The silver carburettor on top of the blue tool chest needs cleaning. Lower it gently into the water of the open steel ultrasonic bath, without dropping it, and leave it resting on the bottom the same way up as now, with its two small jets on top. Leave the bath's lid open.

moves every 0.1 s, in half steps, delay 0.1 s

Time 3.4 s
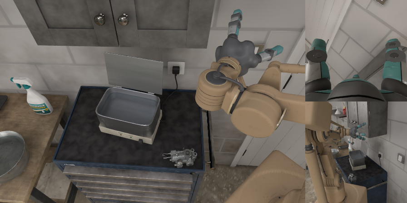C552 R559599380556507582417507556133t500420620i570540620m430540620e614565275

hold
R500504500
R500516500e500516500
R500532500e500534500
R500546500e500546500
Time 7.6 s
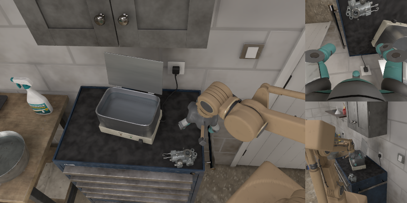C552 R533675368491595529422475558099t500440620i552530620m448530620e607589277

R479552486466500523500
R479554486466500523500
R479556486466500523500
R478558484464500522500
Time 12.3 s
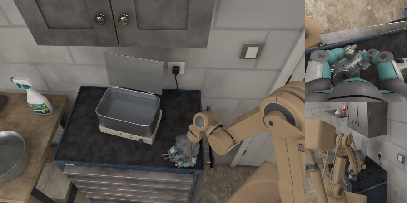C552 R517727357455585474430485570053t500459618i524514615m463521620e572603326

R500428504500510500500
R499416508500516500500
R494404517500520500500
R486400523500524502500
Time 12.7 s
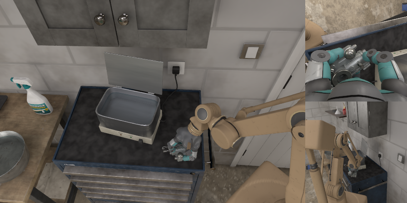C552 R517713359453586478436485576053t500459618i524514615m463521620e580596315

R475402535500526502500
R466408541500526500500
R453420553500528500500
R441434560500528502500
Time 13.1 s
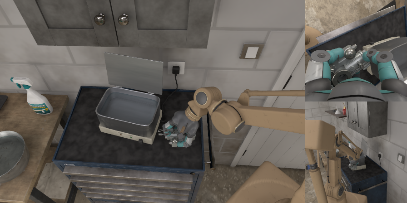C552 R511693366450586486451485586053t500460618i524514615m463521620e588591302

R430452565500530502500
R422464566500530500500
R418478566502528500500
R416486568502528502500
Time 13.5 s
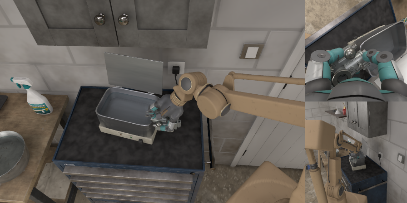C552 R497684380448586496470486594053t500460618i524514615m463521620e585592305

R416494568502528502500
R414500568500528500500
R414504568500526500500
R418506568500524500500
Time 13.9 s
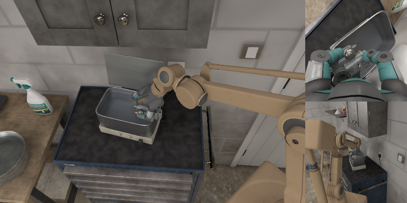C552 R480683393449586507488486598053t500460618i524514615m463521620e575597314

R428506563502522502500
R441506554502518502500
R455504538502512500500
R470504525500508500500
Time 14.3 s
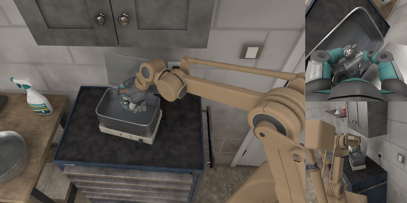C552 R465684406450585514502485599053t500460618i524514615m463521620e564604323

R485502515
R495500507i491496495m524487488
hold
hold
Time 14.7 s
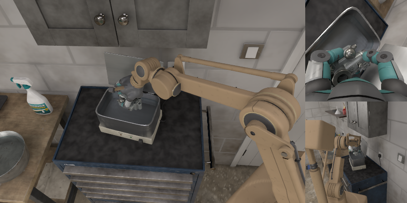C552 R462685408450585515505485599053t500460618i524514615m463521620e561607325

hold
R502506500i491496495m524488488
R502518500i491496495m524488488
R500534500i491496495m524488488
R500544500i491496495m524488488
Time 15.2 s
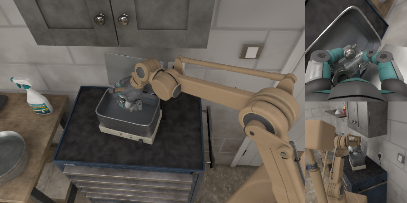C552 R462687408450585515505485599053t500460618i524514615m463521620e560608326

R500550500i491496495m524488488
R500552500i491496495m524488488
R502548498i491497495m524488488
R502544498i491497495m524488488
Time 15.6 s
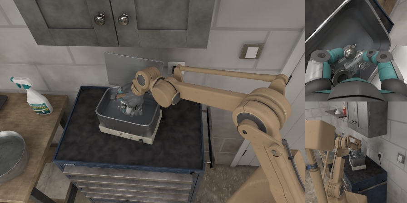C552 R462697409450585516505485599053t500460618i524514615m463521620e558611329

R502538498t500515495i489494494m526485487
R500536500
R500528500
R502524500t500516494i489494493m526485486
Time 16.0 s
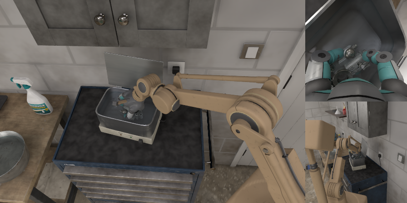C552 R462706408450585516505485599052t500460618i523514616m463521620e555614331

R502518500
R502514500
R500512500
R500510500
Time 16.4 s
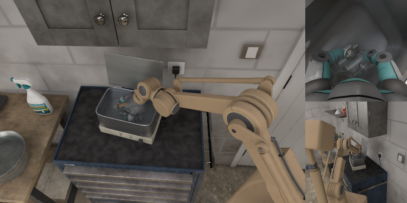C552 R462710408450585515505485599052t500460618i523513616m463521620e554616332

R500506500t500515495m525486487
R500506500
R502506500i490494494
R502506498
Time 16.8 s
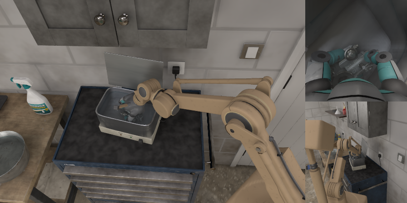C552 R462712409450585515505485599052t500460619i523513616m463521620e553617333

hold
Ri491495494m524486488
R498502500t500514495
hold
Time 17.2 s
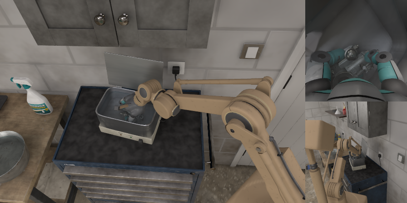C552 R462713408450585515505485599052t500460619i523513616m463521620e554617333

Ri492495495m523487489
R498502500t500505499i501500500m514492495
R498500500t500488502i519511505m495503500
R498498500t500477501i529517504m481511499
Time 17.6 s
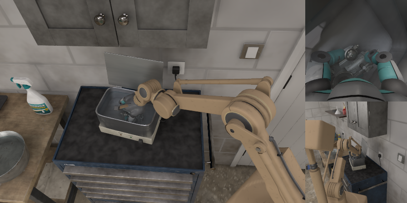C552 R462713408450585515505485599053t500460619i523514616m463521621e553617333

R498496500t500475500i533519502m478513498
R500496500t500476498i523513499m478513497
R502494500t500483497m480512496
R500488502t500489497i505503499m482510496
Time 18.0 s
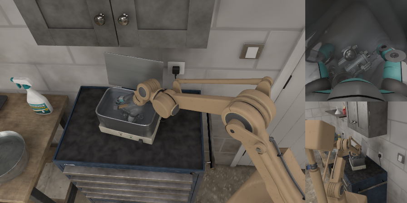C552 R462712408450585515505485599101t500435620i552530620m450529620e554616333

R500480502m486508496
R500466500t500498499
R500452498t500505502m497502499
R500438498t500508502m500500501
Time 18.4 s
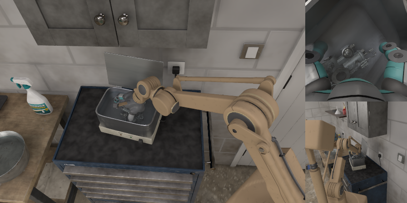C552 R462708409450585515505485599124t500425617i557533619m434538616e555615332

R502428500t500508502m507496503
R506424495m509495503
R511424489m509495503
R528432473
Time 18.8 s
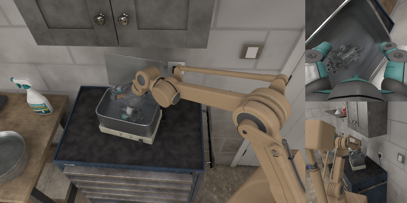C552 R462694408450585515505485599117t500433619i557533619m437536618e559610328

R546440459m503498501
R561452446
R565462442
R557472448
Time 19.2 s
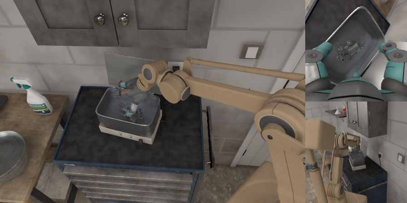C552 R471681401450585515505485599112t500433619i557533619m442533620e568601318

R548478457
R535486469
R524490478
R511494489
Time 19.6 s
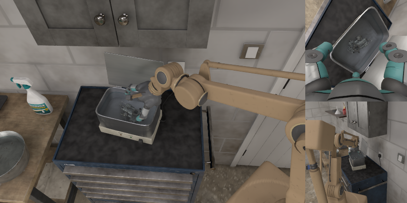C552 R481677391450585516505485599112t500433619i557533619m442533620e577594309

hold
hold
R500500500
hold
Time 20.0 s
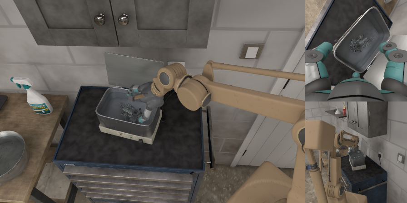C552 R482676390450585515505485599112t500433619i557533619m442533620e578594308

hold
hold
hold
hold
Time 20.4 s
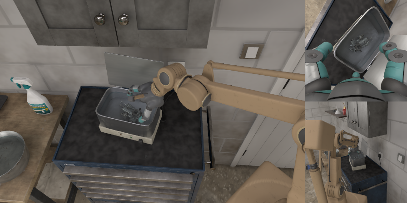C552 R483676390450585515505485599112t500433619i557533619m442533620e578594308

hold
hold
hold
hold
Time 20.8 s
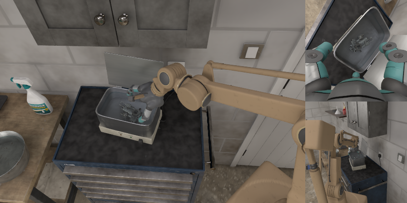C552 R483676390450585515505485599112t500433619i557533619m442533620e578594308

hold
hold
hold
hold
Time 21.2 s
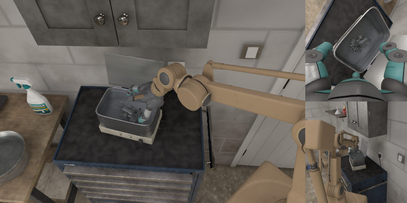C552 R483676390450585515505485599112t500433619i557533619m442533620e578594308

hold
hold
hold
hold
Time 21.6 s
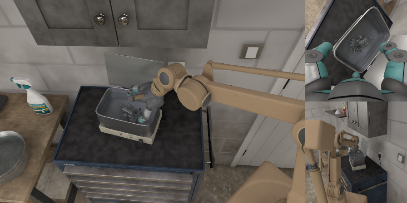C552 R483676390450585515505485599112t500433619i557533619m442533620e578594308

hold
hold
hold
hold
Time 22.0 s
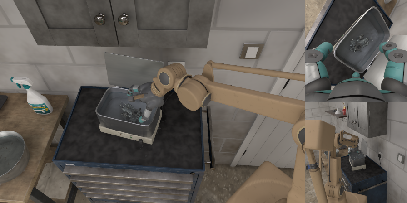C552 R483676390450585515505485599112t500433619i557533619m442533620e578594308

hold
hold
hold
hold
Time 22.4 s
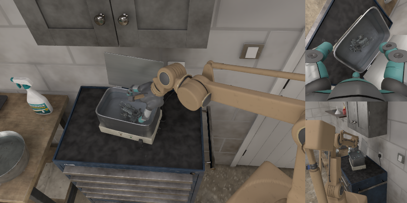C552 R483676390450585515505485599112t500433619i557533619m442533620e578594308

hold
hold
hold
hold
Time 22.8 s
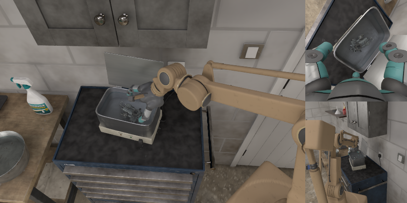C552 R483676390450585515505485599112t500433619i557533619m442533620e578594308

hold
hold
hold
hold
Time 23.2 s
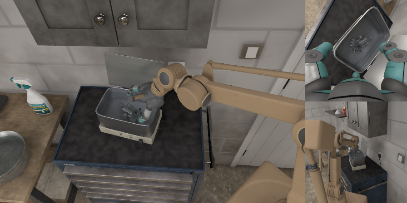C552 R483676390450585515505485599112t500433619i557533619m442533620e578594308

done
